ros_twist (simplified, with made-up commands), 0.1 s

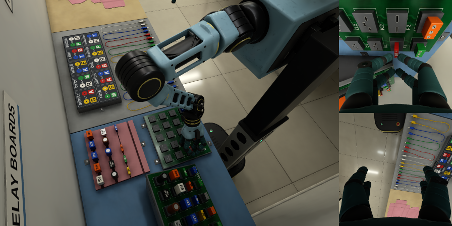R 460 84 1183, 0 0 -100, 0 100 0, 112, tips 19 -66 131, 19 66 131, -19 66 131, -19 -66 131. L -49 344 869, -48 13 -87, -22 -97 -3, 8, tips 18 11 130, 19 -12 130, -19 -8 129, -19 8 129. Base. Camera -223 670 1684, 39 -36 -85, -55 -83 10

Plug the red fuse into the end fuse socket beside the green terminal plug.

right_twist: {linear: {x: 0.000, y: 0.000, z: 0.000}, angular: {x: 0.00, y: 0.00, z: 0.00}}
right_gripper: {position: 0.112}
right_thumb: {thumb_x: 0.000, thumb_y: 0.000, thumb_z: 0.000}
right_index: {index_x: 0.000, index_y: 0.000, index_z: 0.000}
right_middle: {middle_x: 0.000, middle_y: 0.000, middle_z: 0.000}
right_ring: {ring_x: 0.000, ring_y: 0.000, ring_z: 0.000}
left_twist: {linear: {x: 0.045, y: 0.179, z: 0.066}, angular: {x: 0.00, y: 0.00, z: 0.00}}
left_gripper: {position: 0.009}
left_thumb: {thumb_x: 0.000, thumb_y: 0.000, thumb_z: 0.000}
left_index: {index_x: 0.000, index_y: 0.000, index_z: 0.000}
left_middle: {middle_x: 0.000, middle_y: -0.018, middle_z: 0.006}
left_ring: {ring_x: 0.000, ring_y: 0.026, ring_z: 0.007}
cmd_vel: {linear: {x: 0.000, y: 0.000}, angular: {z: 0.00}}
